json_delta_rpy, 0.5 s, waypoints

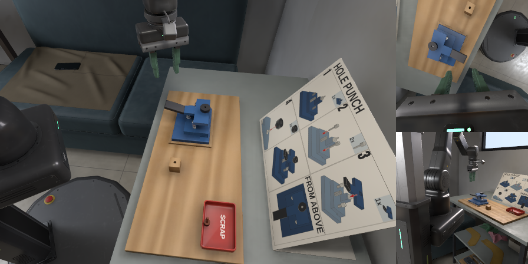R 492 -60 990, 0 0 -100, -99 11 0, 44. Camera 312 -538 1346, 33 55 -77, 87 -48 3

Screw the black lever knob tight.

{"done": true}
